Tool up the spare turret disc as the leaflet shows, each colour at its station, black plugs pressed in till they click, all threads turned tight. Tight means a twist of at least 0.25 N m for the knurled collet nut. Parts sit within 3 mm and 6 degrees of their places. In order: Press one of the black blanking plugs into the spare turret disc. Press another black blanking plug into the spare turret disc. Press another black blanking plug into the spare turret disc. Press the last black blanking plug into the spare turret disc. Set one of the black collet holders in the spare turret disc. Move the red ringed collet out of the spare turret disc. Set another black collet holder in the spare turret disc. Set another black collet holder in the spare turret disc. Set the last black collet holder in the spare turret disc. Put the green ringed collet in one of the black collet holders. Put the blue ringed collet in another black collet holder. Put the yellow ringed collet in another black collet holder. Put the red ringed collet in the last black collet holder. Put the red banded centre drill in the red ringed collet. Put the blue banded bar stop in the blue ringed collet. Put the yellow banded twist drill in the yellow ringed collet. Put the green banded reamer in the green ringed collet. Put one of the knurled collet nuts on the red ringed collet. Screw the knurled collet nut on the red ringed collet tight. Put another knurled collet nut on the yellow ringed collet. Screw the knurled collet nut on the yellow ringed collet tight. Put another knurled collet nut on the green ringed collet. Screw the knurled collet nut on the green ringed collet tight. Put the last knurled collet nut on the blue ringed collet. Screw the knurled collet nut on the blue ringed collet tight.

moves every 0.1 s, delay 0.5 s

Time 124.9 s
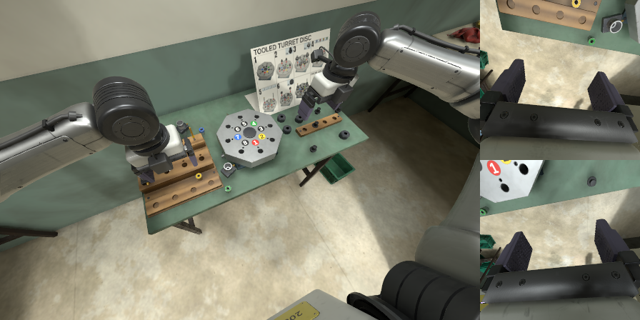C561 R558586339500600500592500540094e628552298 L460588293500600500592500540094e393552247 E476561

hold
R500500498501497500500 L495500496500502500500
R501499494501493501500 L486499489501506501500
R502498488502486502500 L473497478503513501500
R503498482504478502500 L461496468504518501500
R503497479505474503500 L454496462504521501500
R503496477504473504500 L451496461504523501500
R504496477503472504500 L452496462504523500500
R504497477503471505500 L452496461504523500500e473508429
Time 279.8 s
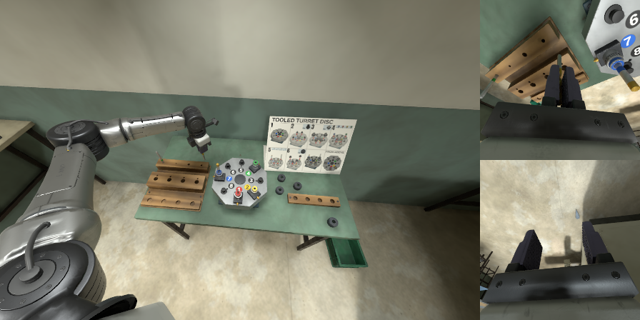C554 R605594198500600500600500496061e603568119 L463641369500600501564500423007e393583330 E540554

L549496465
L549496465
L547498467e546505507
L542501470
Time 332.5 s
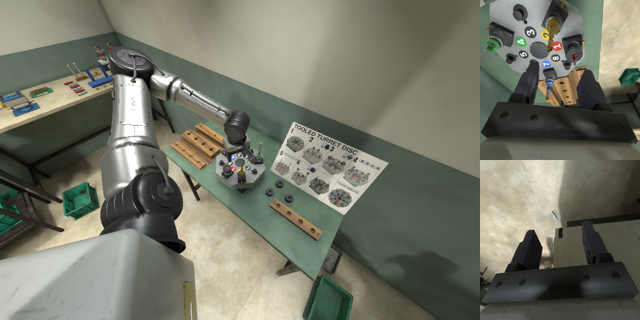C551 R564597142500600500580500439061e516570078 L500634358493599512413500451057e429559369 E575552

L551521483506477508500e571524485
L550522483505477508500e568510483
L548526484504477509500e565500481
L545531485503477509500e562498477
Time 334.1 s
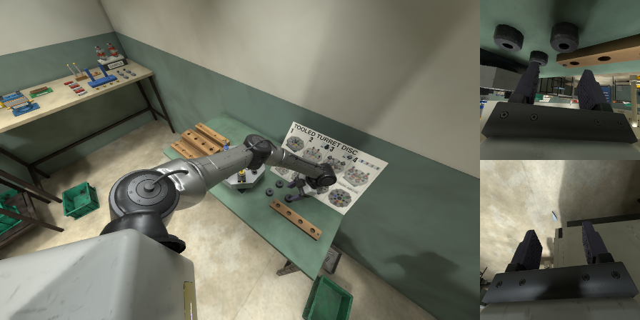C552 R565598140500600500579500439061e517571077 L562683337443582495508500400057e514612343 E575552

hold
L500504500
L500510499
L500515499
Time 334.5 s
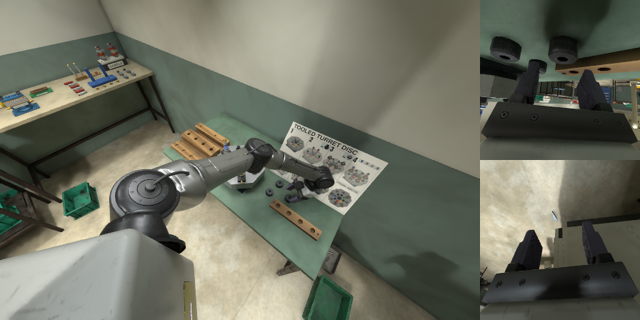C552 R565598140500600500579500439061e517571077 L562685337443582495508500400057e514614342 E575552

L500517499
L500514500
L500509500
hold
hold
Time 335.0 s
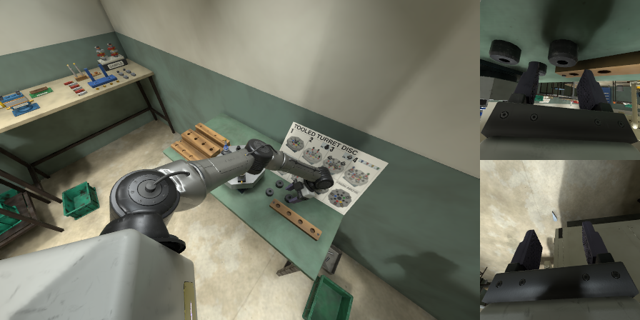C552 R565598140500600500579500439061e517571077 L562688337443582495508500400057e515616339 E575552

L500500500500500500460
L500500500500500500460
L500500500500500500460
L500500500500500500460
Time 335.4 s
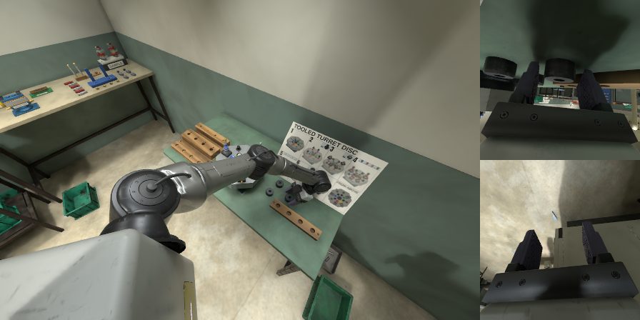C552 R565598140500600500579500439061e517571077 L562693337443582495508500400057e516618337 E575552

L500500500500500500460
L500500500500500500490
L500500500500500500490
L500500500500500500490
hold
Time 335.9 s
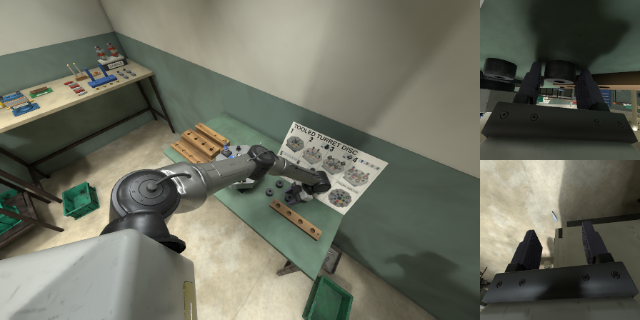C552 R565598140500600500579500439061e517571077 L562693337443582495508500400042e516618337 E575552

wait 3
L498492500500498500500
L494482501500494500500
L485470505500486500500
L475460507500477500500e462480541
L466456510500471500500e450477545
L461456511499469500500e443476543
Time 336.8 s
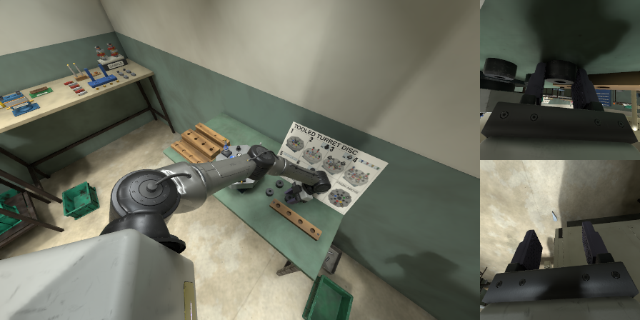C552 R565598140500600500579500439061e517571077 L562693337443582495508500400040e515617338 E575552

L459457510499468501500
L460457510499467501500
L461457511499467500500
L461457512499467500500
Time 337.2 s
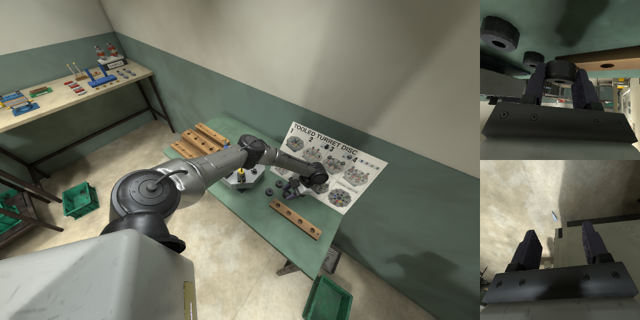C551 R565593145500600500580500440061e517567081 L552674343446582481534500406040e498605358 E575552

L461456512499467501500
L461456512499468501500
L461457513500468500500
L461461513500468500500
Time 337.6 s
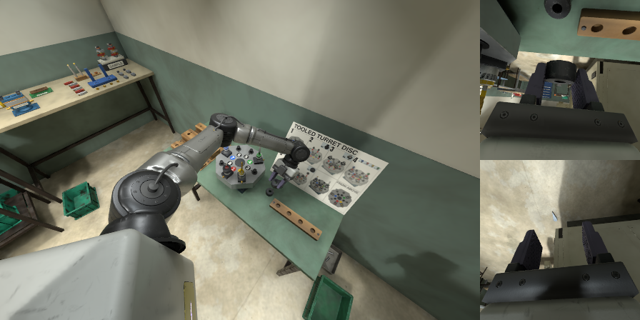C551 R564597142500600500580500439061e516570078 L535659345461582459573500432040e471597370 E575552

L462474513499471500500
L466488512499476500500
L477501508500485500500
L488508505500493500500
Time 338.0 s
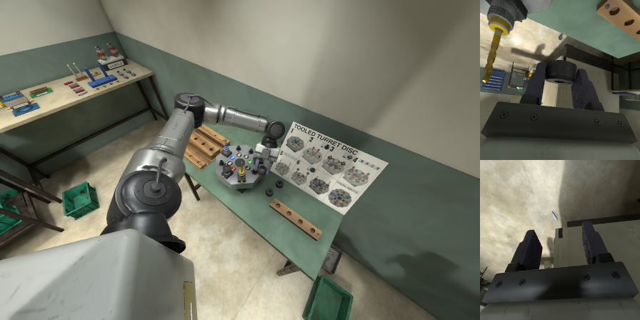C551 R564597142500600500580500439061e516570078 L518641350485582445596500473040e443579373 E575552

L496508502
hold
hold
hold
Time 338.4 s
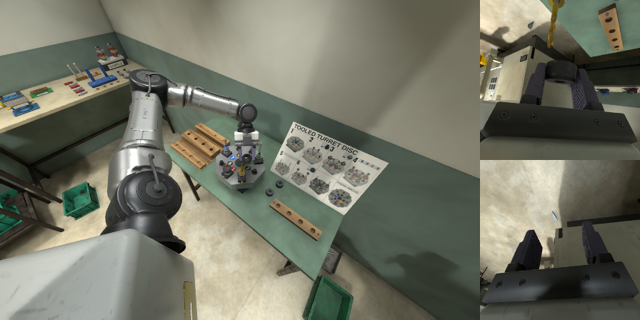C551 R564597142500600500580500439061e516570078 L503632355507582443599500513040e424563368 E575552

L500503500
L500508499
L500514499
L500520500
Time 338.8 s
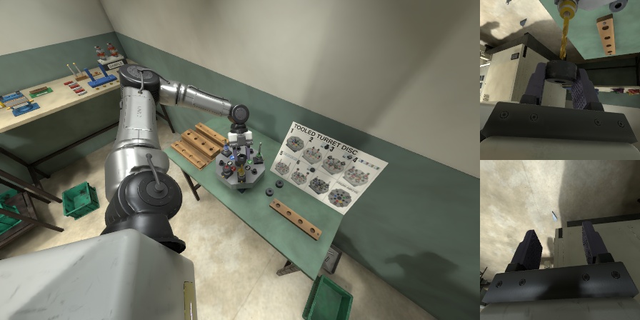C551 R564597142500600500580500439061e516570078 L501634356509582443599500516040e424563368 E575552

L500527500
L500532500
L500533500
L499530500
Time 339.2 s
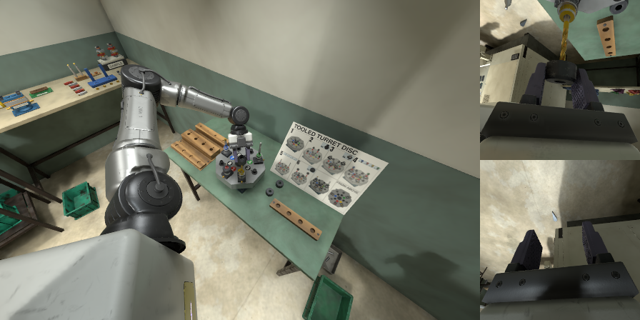C551 R564597142500600500580500439061e516570078 L501638356509582443599500516040e425564369 E575552

L500522501
L500515500
L500510500
L500507500
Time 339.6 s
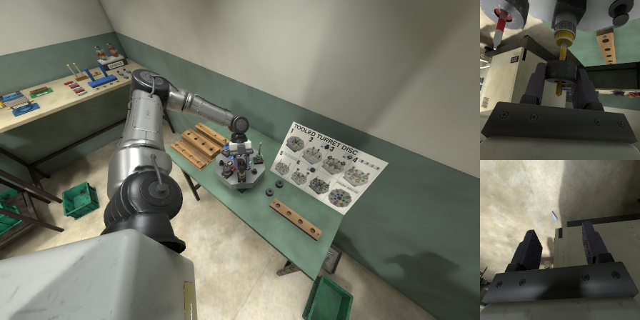C551 R564597142500600500580500439061e516570078 L501651356509582443599500516040e429568370 E575552

L500504500
L500502500
hold
hold
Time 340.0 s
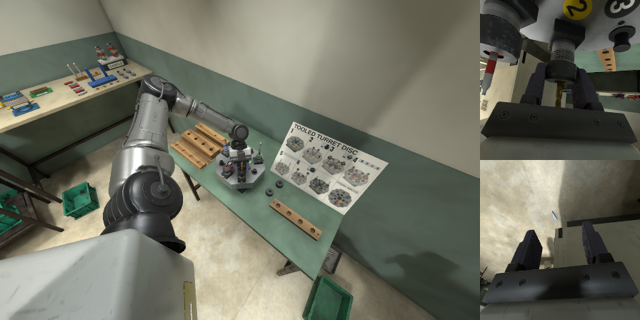C551 R564597142500600500580500439061e516570079 L501658356509582443599500516040e432572371 E575552

L500502500501501500500
L500501500501508500500
L499501500501517500500
L499501500501527500500
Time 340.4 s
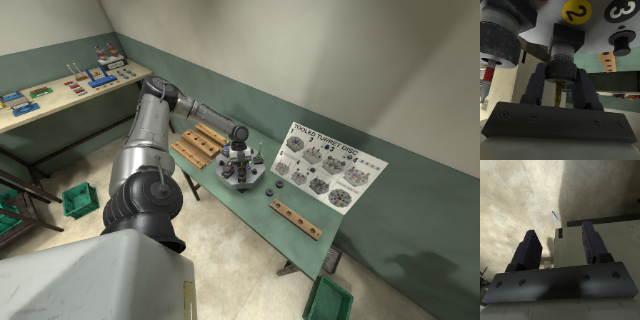C552 R565598140500600500579500439061e517571077 L503660354509582443599500515040e434573370 E575552

L499501500501536500500
L499501500500544500500
L498501500500549500500
L498501501500551500500e526515502
L499501501500552500500
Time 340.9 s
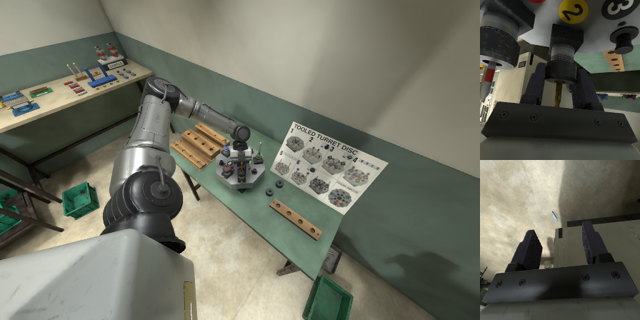C551 R564597142500600500580500439061e516570078 L501659356499582442600500498040e436575372 E575552

L499501501500552500500
L500501501500552500500
L500501502500552500500
L500501502500552500500
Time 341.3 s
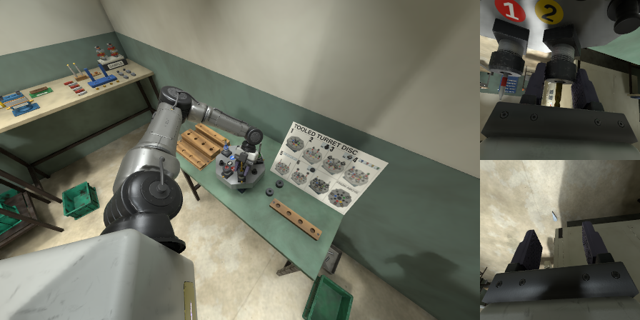C551 R564597142500600500580500439061e516570078 L500659356464582455578500437040e446583373 E575552

L501501502500553500500
L501501501500552500500
L502501501500552500500
L502501501500552500500
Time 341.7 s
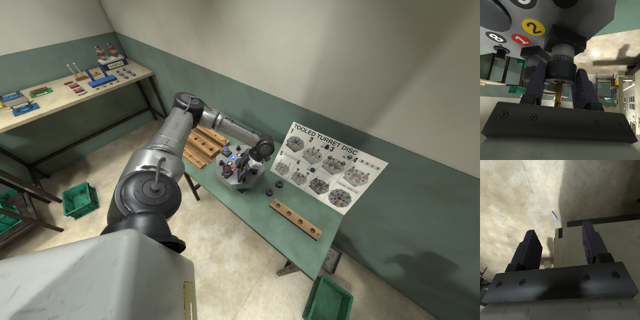C551 R564597142500600500580500439061e516570078 L500659357443582494511500401040e453588373 E575552

L502501501500552500500
L502501500500552500500
L502501500500550500500
L502501499500547500500
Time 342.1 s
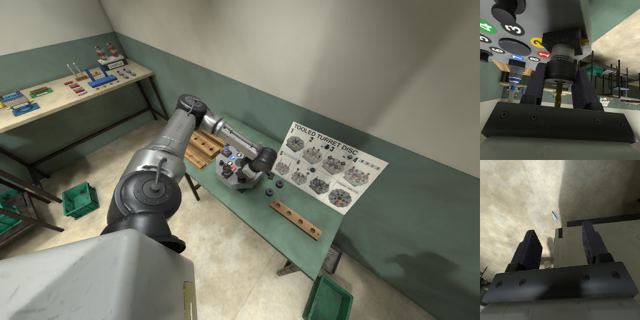C551 R564597142500600500580500439061e516570078 L500659358455582536438500421040e452588373 E575552

L502501499500538500500
L501501499500528501513
L501501499500517500500
L500501499500507500500
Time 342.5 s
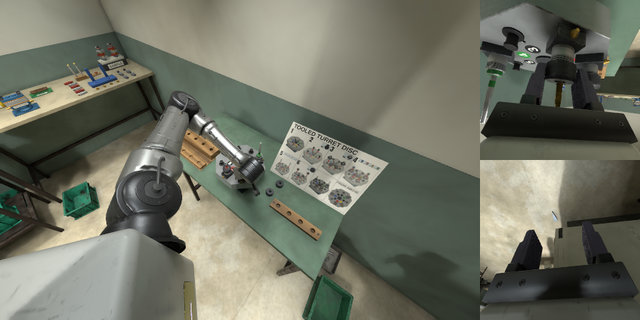C551 R564597142500600500580500439061e516570078 L501659358493582557401500487040e443583373 E575552

L500501499500494501500
L500500500500482500500
L500499501500470500500
L499500501500460500500
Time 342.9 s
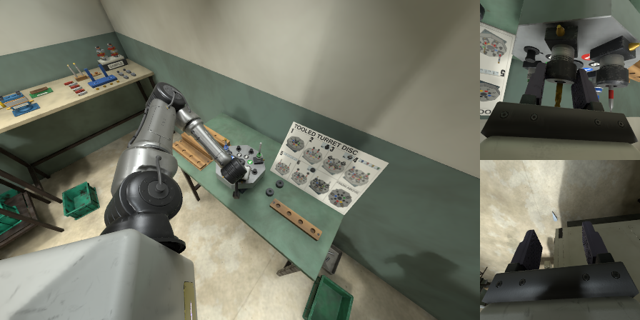C551 R564597142500600500580500439061e516570078 L501659358521582554407500537040e435576372 E575552

L499500500500452500500
L498500499500447500500e530515501
L498500499500445500500
L498499499500445500500
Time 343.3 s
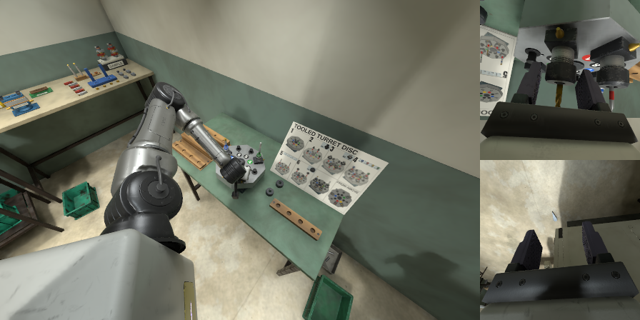C551 R564597142500600500580500439061e516570079 L501659358513582556403500522053e439580373 E575552

L498500498500445501500
L498500498500445501500
L499500498500445500500
L499500498500445500500
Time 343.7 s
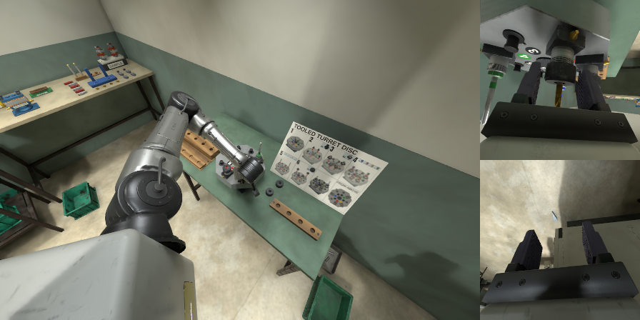C551 R564597142500600500580500439061e516570079 L500659358472582550413500451053e451587373 E575552

L500500497500445500500
L500500498500445499500
L501500498500446499500
L501500498500445500500
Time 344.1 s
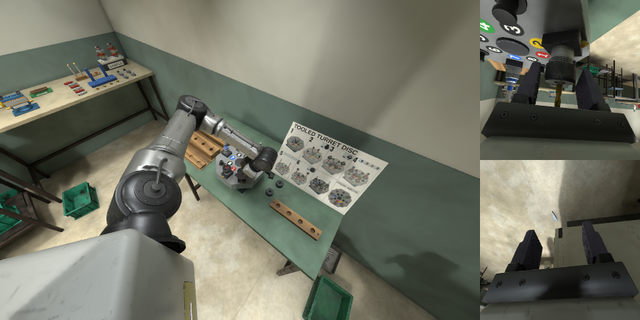C551 R564597142500600500580500439061e516570079 L500659357444582513478500403053e454589373 E575552

L502500498500445500500
L502500499500446500500
L501500500500448500500
L501500500500452499500
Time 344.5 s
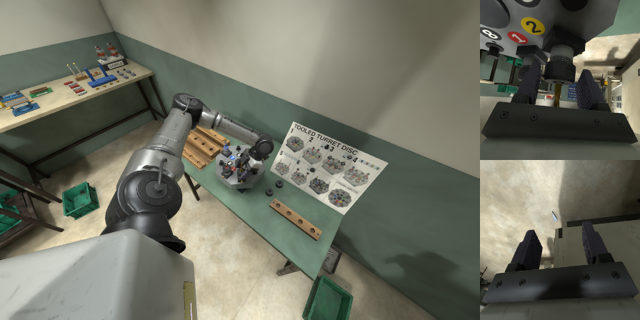C551 R564597142500600500580500439061e516570078 L500659356453582467557500418053e447585373 E575552

L501500500500462499500
L500500499500472500460e484488496
L501500499500484500460
L500500500500494499460
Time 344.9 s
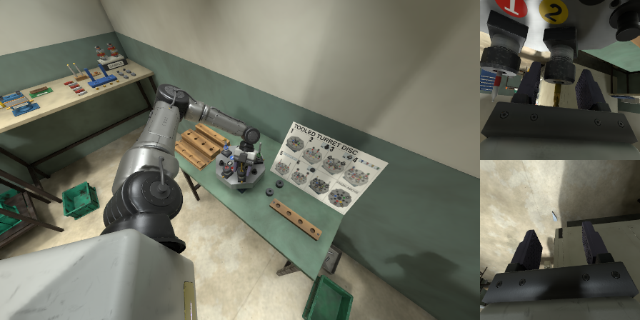C551 R564597142500600500580500439061e516570078 L501659356491582443599500486053e436575372 E575552

L500500500500506500500
L499500499500517500500
L500500499500529500460
L499500499500539500490
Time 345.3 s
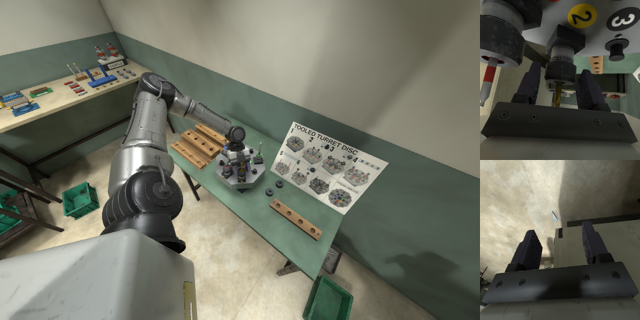C551 R564597142500600500580500439061e516571078 L501659356521582447593500537053e429569370 E575552

L498500499500548500490
L498500499499553500490
L498500500499555500500
L498500500499556499500e528516502
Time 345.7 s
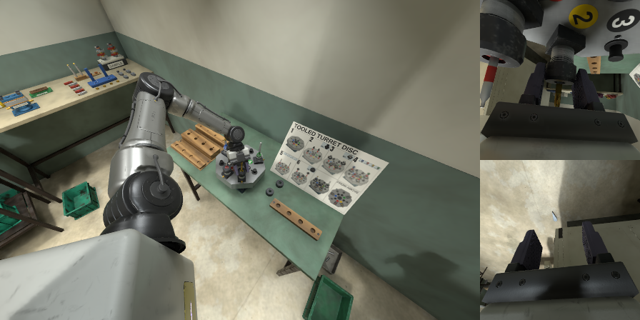C551 R564596142500600500580500439061e516570078 L501659356514582445597500524041e432572371 E575552

L498500501499556499500
L499500501499556500500
L499500501499556500500
L500500502499556500500
